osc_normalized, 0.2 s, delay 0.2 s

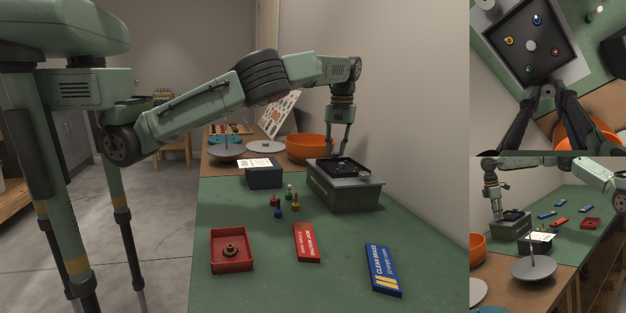R 830 92 129, 0 0 -100, -85 53 0, 25. Base. Camera 431 -610 382, 9 93 -35, 99 -10 -2

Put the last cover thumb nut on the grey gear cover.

[0.001, 0.004, 0.000, -0.001, 0.000, -0.004, 0.33, 0.000, 0.000, 0.000]
